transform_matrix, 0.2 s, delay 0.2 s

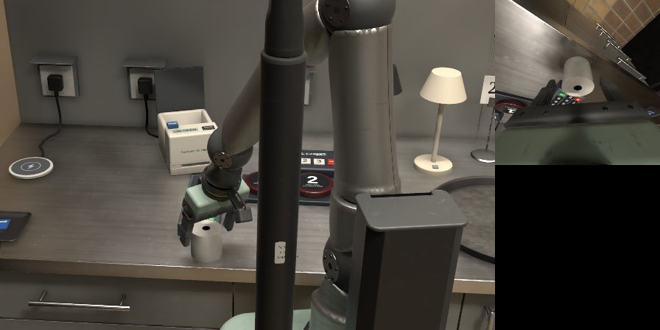R 317 217 52, 32 16 -93, -47 88 0, 86. Base. Camera -839 284 790, 88 -11 -46, -12 -99 1
matrix: -0.825 -0.468 0.317 0.317 -0.439 0.884 0.164 0.217 -0.357 -0.003 -0.934 0.052; gripper: 0.086
base: 0.000 0.000 0.000

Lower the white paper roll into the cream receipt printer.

matrix: -0.826 -0.469 0.314 0.318 -0.436 0.883 0.172 0.218 -0.358 0.006 -0.934 0.049; gripper: 0.046
